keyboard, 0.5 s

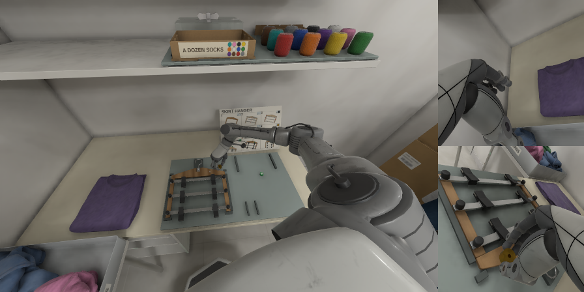R 5 704 517, 0 100 0, -77 0 -63, 19, tips 16 33 134, 26 67 135, 7 68 135, -12 47 60. L -605 364 91, 0 100 0, 48 0 -88, 104, tips 9 10 133, 25 -112 135, 6 -113 135, -11 -113 131. Base. Head -29 46. Camera 1535, 0 72 70, 100 0 0

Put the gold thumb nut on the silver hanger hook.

R> a104 f1 w3 q9 x15
